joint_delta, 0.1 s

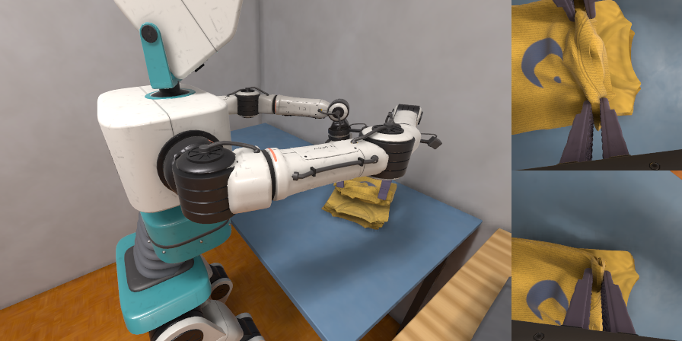R joints 89 17 -93 43 -88 88 91, 631 -201 97, 0 0 -100, -91 -41 0, 13. L joints 87 -6 -90 46 -90 79 -13, 573 -78 97, 7 -16 -98, -91 -41 0, 10. Torso joints 330. Base. Camera -33 -520 555, 43 75 -50, 85 -52 -4

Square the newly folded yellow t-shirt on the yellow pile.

R511479503463503513484495 L512495507480508513485496 B500500500
